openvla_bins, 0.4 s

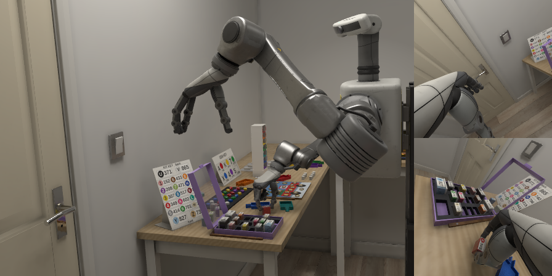R 234 270 1871, 6 99 16, -94 10 -32, 19, tips 15 26 134, 17 76 136, 6 47 80, -11 43 71. L -4 -25 1137, 6 99 16, 93 0 -38, 104, tips 9 10 133, 25 -112 135, 7 -113 135, -11 -113 131. Base. Camera 609, -6 -99 -16

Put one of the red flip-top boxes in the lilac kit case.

128 128 128 128 128 128 4 129 137 126 129 118 126 128 128 125 128 128 126 128 128 128 128 128 128 255 128 128 128 128 128 128 128 128 128 128 128 128 128 128 128
